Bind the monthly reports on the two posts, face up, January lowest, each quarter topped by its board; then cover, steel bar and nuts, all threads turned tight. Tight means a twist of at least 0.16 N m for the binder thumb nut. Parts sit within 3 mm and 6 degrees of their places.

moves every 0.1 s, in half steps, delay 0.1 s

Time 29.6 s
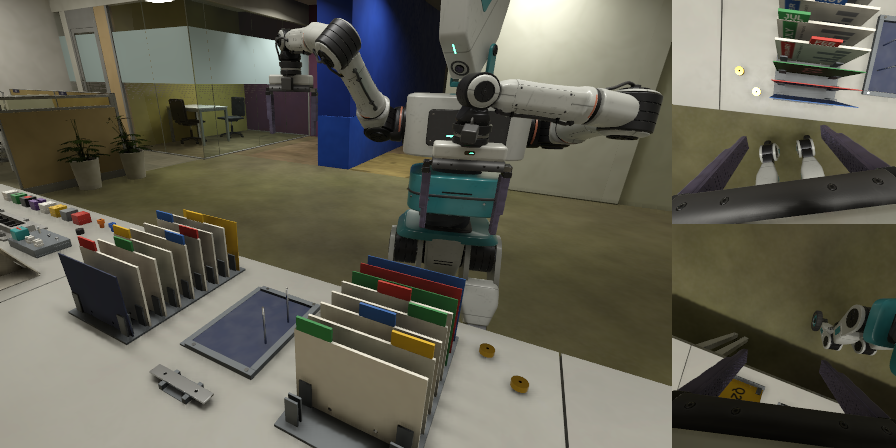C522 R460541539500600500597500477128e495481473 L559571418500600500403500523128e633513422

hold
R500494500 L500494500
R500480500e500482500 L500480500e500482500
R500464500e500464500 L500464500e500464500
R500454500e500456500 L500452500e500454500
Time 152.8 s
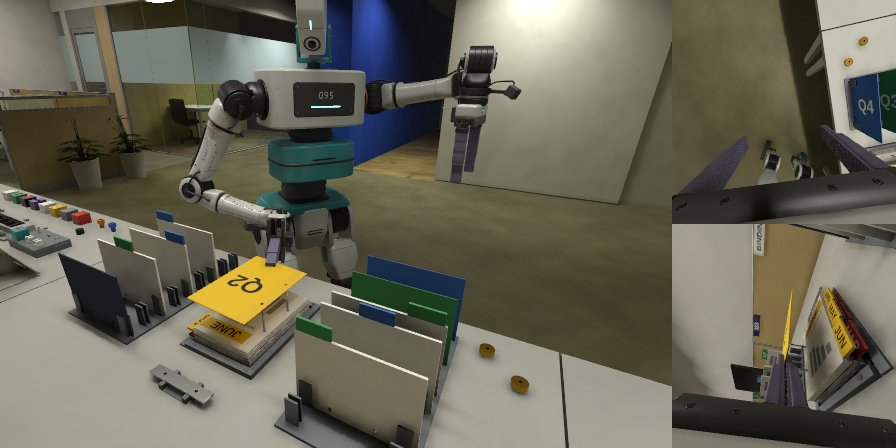C522 R458602429507503400495600502001e384582519 L576556469500600500448500415128e595502540

R498500501
R499502503
R501504502
R501508502
R500510500
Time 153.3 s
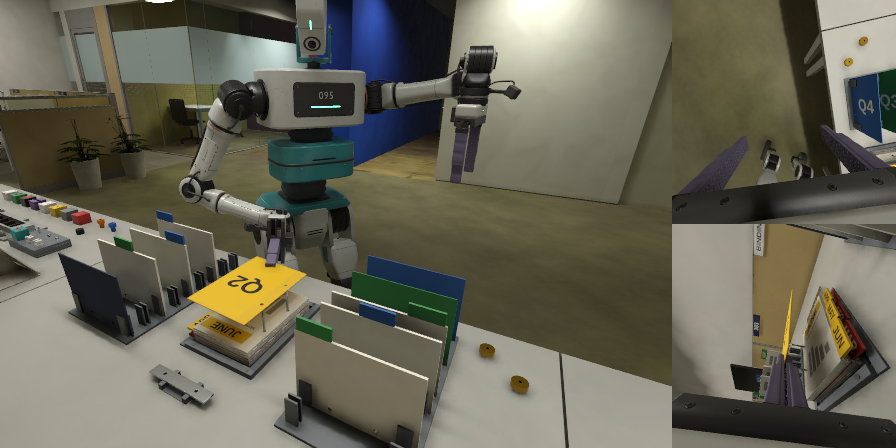C522 R458603430507503400495600502001e384582519 L576556469500600500448500415128e595502540

R500510500
R500512500500498500500
R500514500
hold
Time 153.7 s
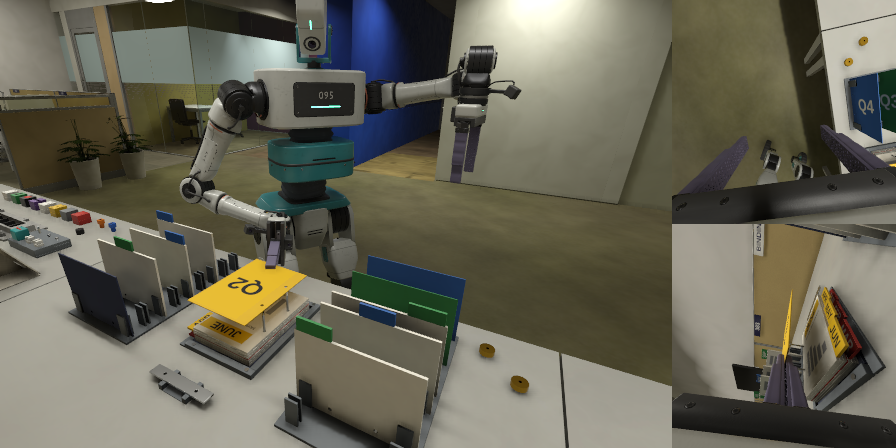C522 R457604430507501400496600500001e384582519 L576556469500600500448500415128e595502540

hold
hold
R500496500
R500486500
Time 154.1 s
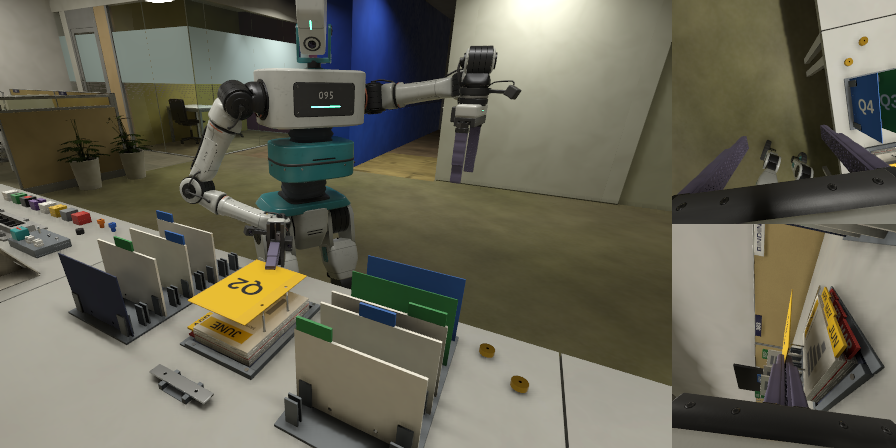C522 R457604430507500400496600500001e384582519 L576556469500600500448500415128e595502540

R500486500
hold
R500498500
hold
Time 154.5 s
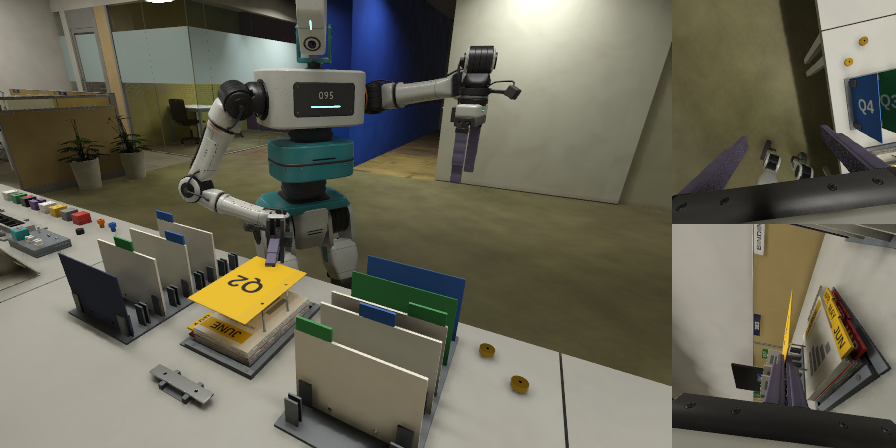C522 R457602430508503400495600502001e383581519 L576556469500600500448500415128e595502540

hold
R502500499
R504500498
R502504499
R500508500
R500510500
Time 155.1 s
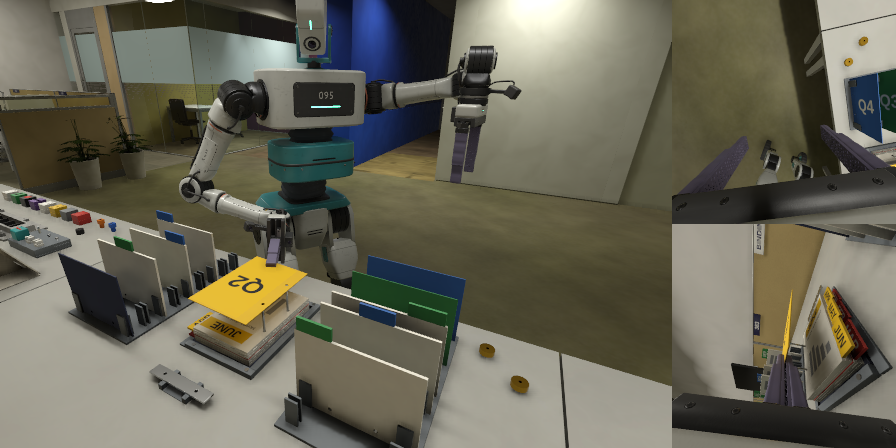C522 R458603430508503400495600502001e384582519 L576556469500600500448500415128e595502540

R500510500
R500510500e501502493
R501512502
hold
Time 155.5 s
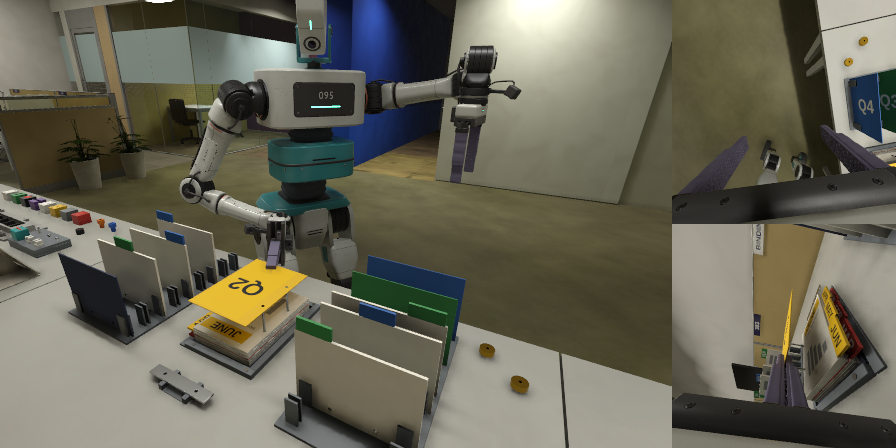C522 R458604429507501400496600501001e384582519 L576556469500600500448500415128e595502540

R501504502
hold
hold
R501516502505500497500
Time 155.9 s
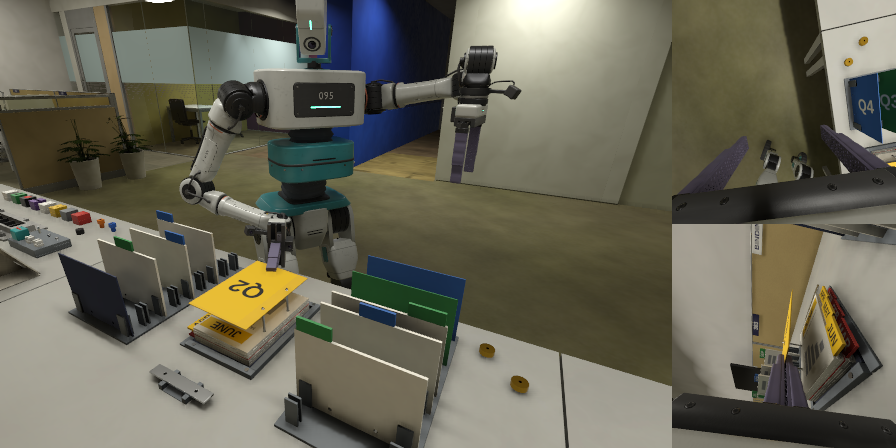C522 R458605429507502400496600502001e384582518 L576556469500600500448500415128e595502540

R500530500511500495500
R500536500513500494500
R498534501512500492518
R498520501
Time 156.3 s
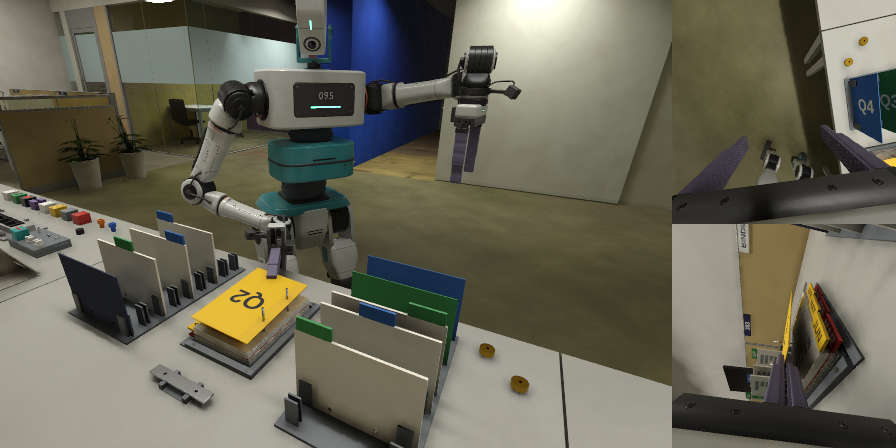C522 R458611429507509401500600509001e385583519 L576556469500600500448500415128e595502540

R498508501
hold
hold
hold
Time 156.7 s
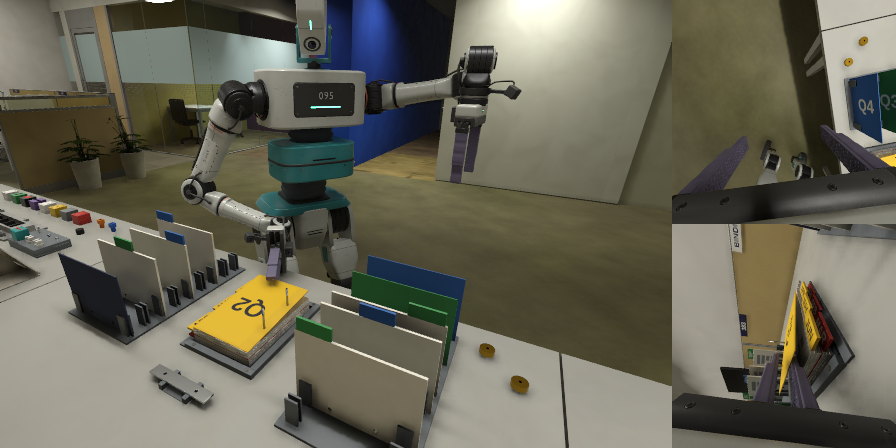C522 R458613429507510401501599510019e385583519 L576556469500600500448500415128e595502540

hold
R502500499e492494469
Re484490439
Re487488431
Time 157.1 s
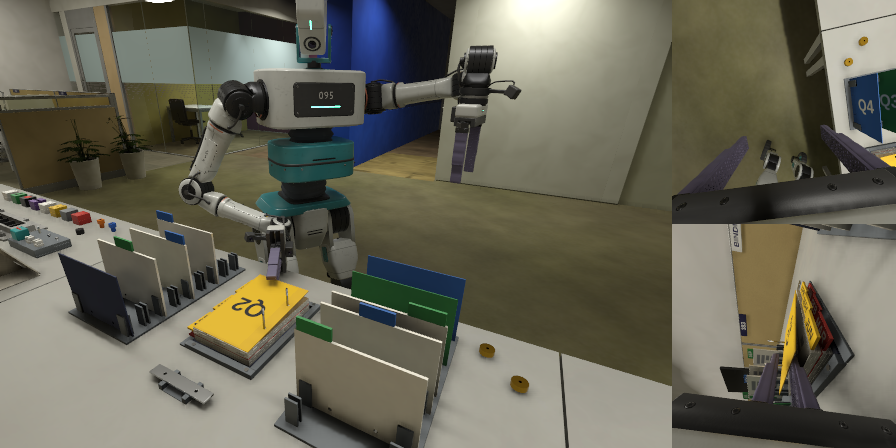C522 R458613429507510401501599510019e385582516 L576556469500600500448500415128e595502540

Re486484416
Re493484424
R501498502502500499500e497480419
Re501480428
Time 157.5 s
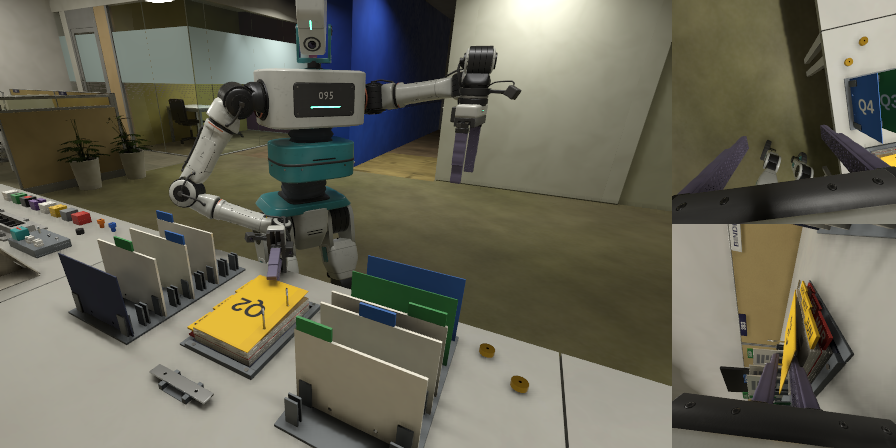C522 R458613430507510401501599510019e383580503 L576556469500600500448500415128e595502540

Re507484441
R498500505e507488455
R494498525e499494485
R493496541
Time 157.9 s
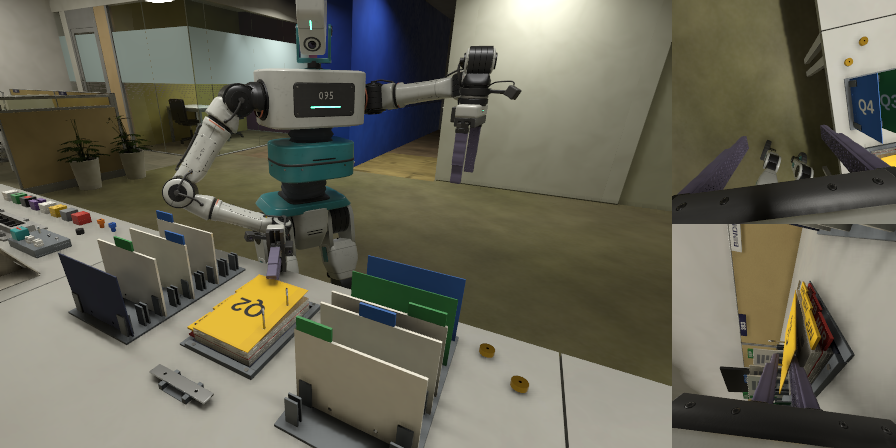C522 R458613431507511401501599511019e384576490 L576556469500600500448500415128e595502540

R492494548
R492482535498496505508e488490497
R495450498498486514500e469464468
R496420473495480522500e452440454
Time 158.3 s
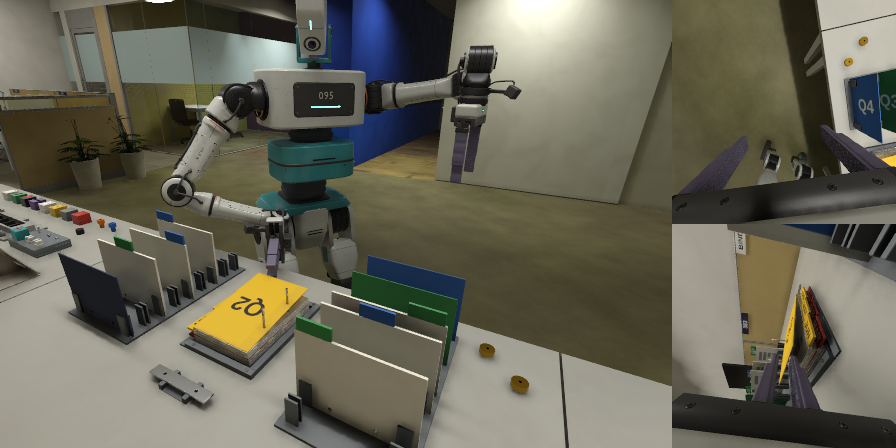C522 R456610439510511401498599511019e382575491 L576556469500600500448500415128e595502540

R499404479495476527500
R506400488495474527500
R515406484492474526500
R526414470490474525500
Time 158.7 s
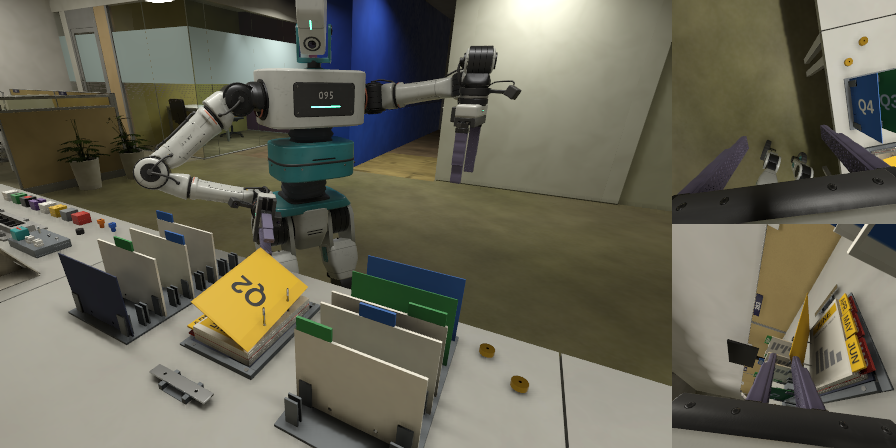C522 R456590435526512404477597506027e371561482 L576556469500600500448500415128e595502540

R536430454489472523500
R544444444489472523500
R548464433489472523500
R552474422487472524500
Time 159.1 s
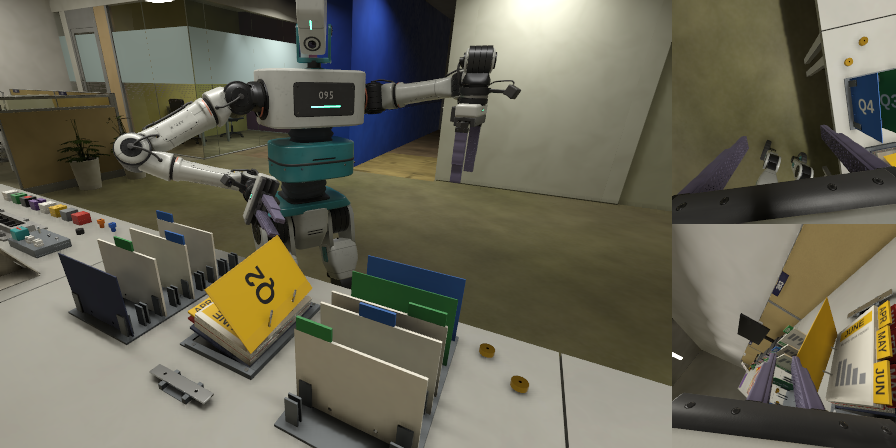C522 R465576427544512411460591493026e365545475 L576556469500600500448500415128e595502540

R551488416487474524500
R553496426489474523500
R551502434490474525500
R548508437490472525500
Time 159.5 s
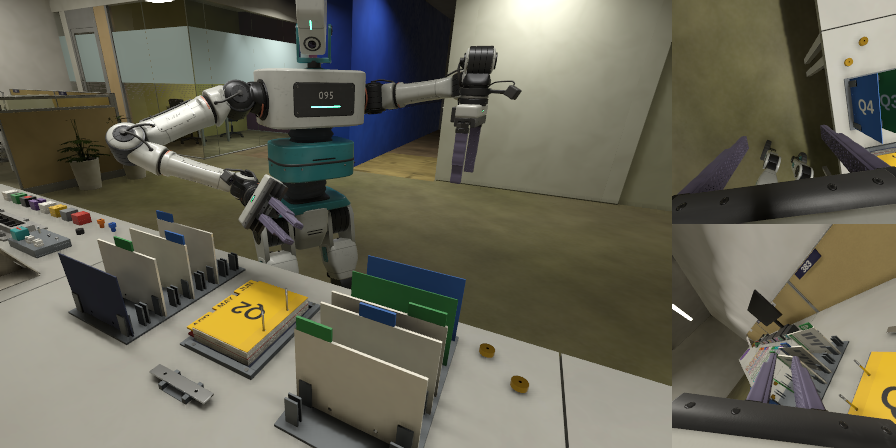C522 R476573411558514420447581476027e365539470 L576556469500600500448500415128e595502540

R542514440491472524500
R538518444491472524500
R534520451490474525500
R530522457490474525500
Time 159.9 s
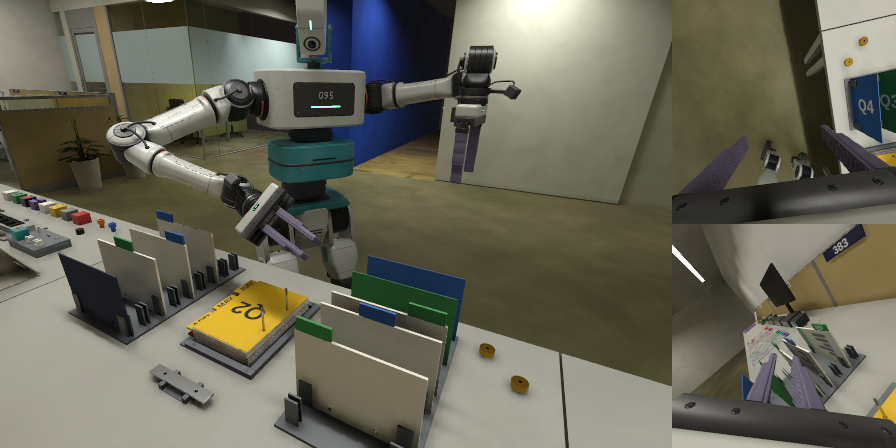C522 R485576398571520432440568458027e369538466 L576556469500600500448500415128e595502540

R525522464490476525500
R518522472489476528500
R512522479487476528500
R507522486486478527500
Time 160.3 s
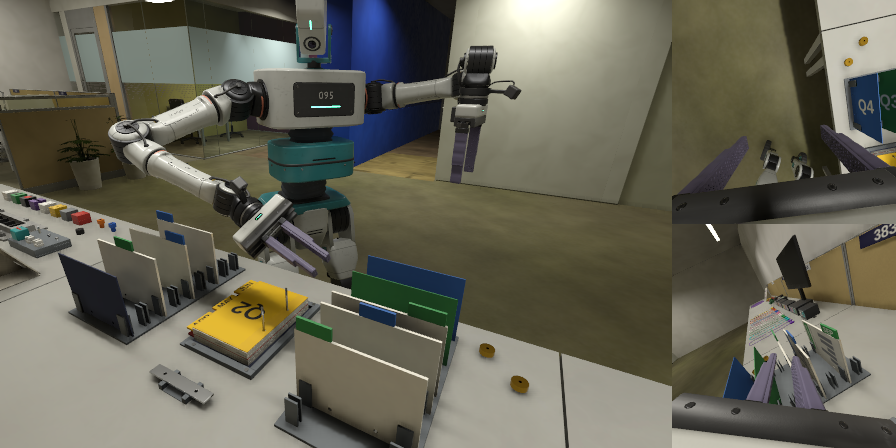C522 R490580391577529444438551441027e374536461 L576556469500600500448500415128e595502540

R501524493486480527500
R497522495485480529500
R498522496485480529500
R498524496484480527500
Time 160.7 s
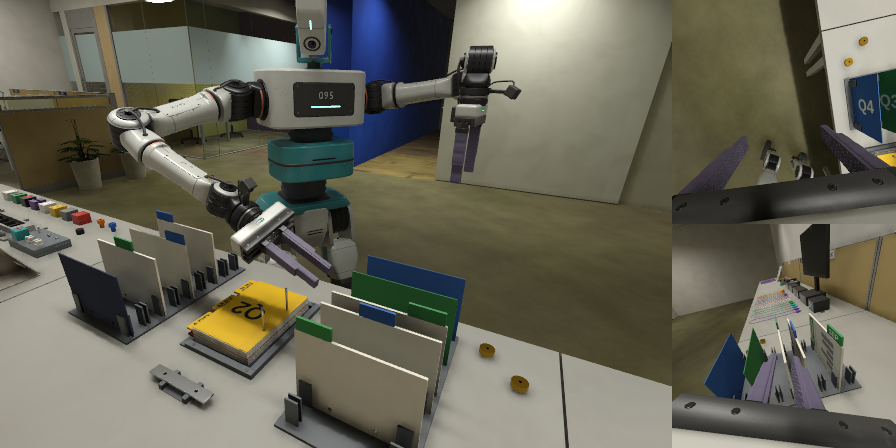C522 R490585389579540452440530426027e377528455 L576556469500600500448500415128e595502540

R504528498484480527500
R509532496482480526500
R519542489480480527500
R521542488484484523500
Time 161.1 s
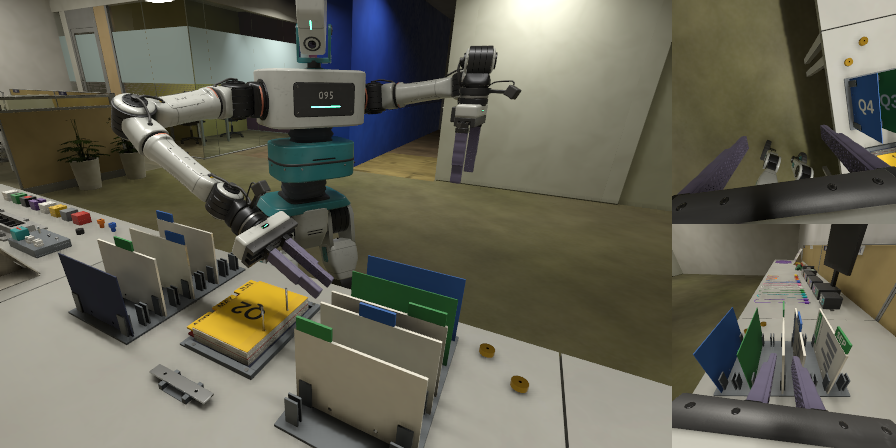C522 R492592388576549458448508415027e383521450 L576556469500600500448500415128e595502540

R512522492493492512500
hold
R501500502500500500500
hold
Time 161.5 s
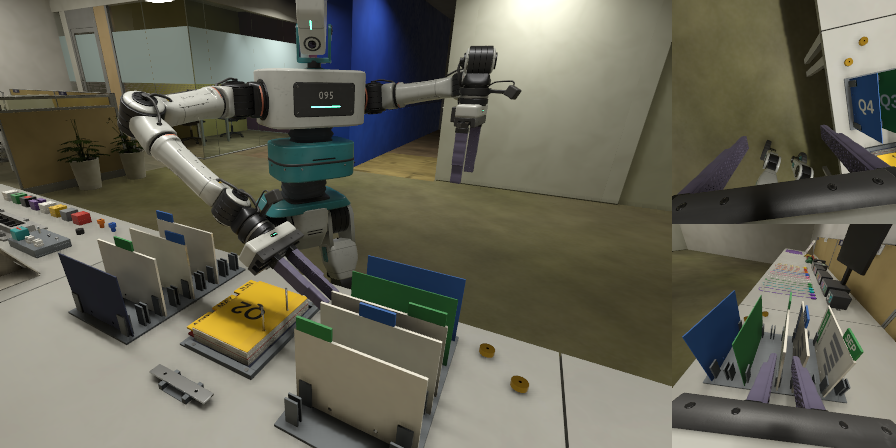C522 R494596387575553460453500412027e389519447 L576556469500600500448500415128e595502540

hold
hold
R509518496
R521536488
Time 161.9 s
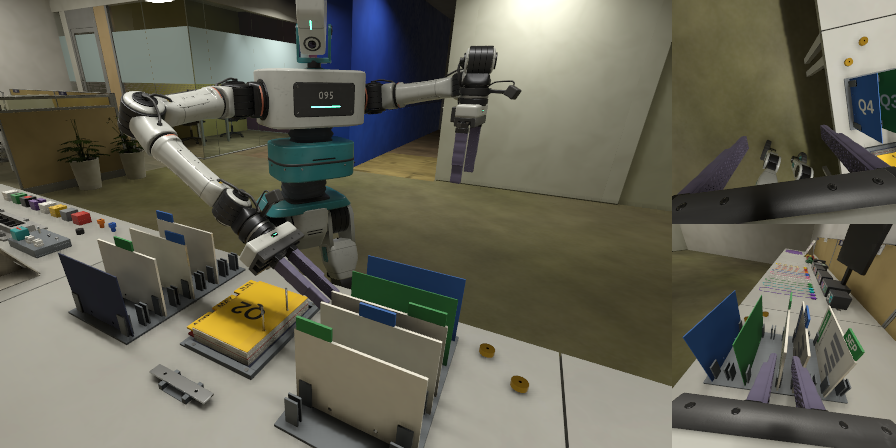C522 R494596387575553460453500412027e389520447 L576556469500600500448500415128e595502540

R526544485
R524538486
R514524493
hold
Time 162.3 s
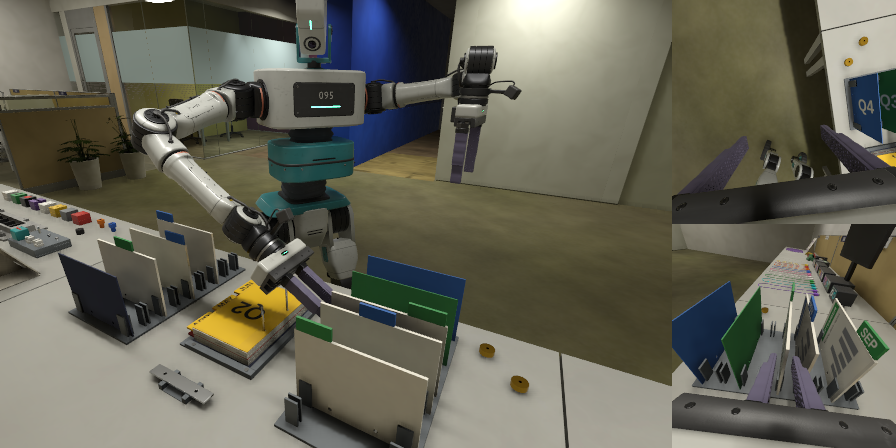C522 R499605384575553460453500412027e395528446 L576556469500600500448500415128e595502540

hold
R499498498500500500473
hold
R500500500
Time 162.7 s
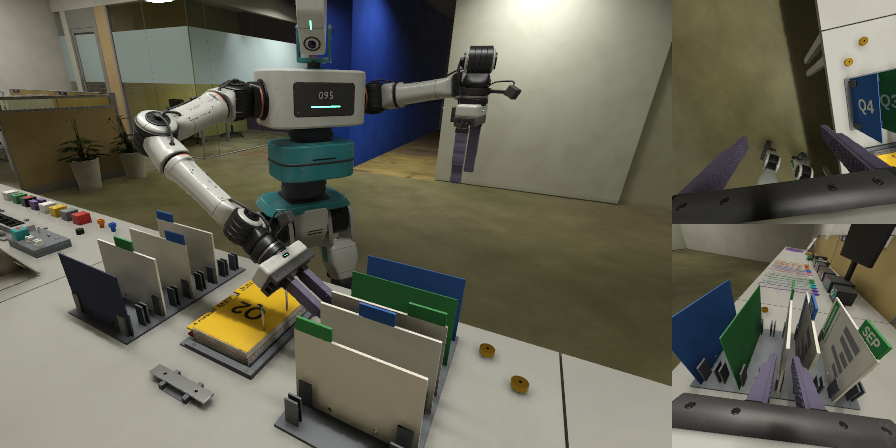C522 R499605384575553460453500412027e396529446 L576556469500600500448500415128e595502540

hold
hold
hold
R500494500
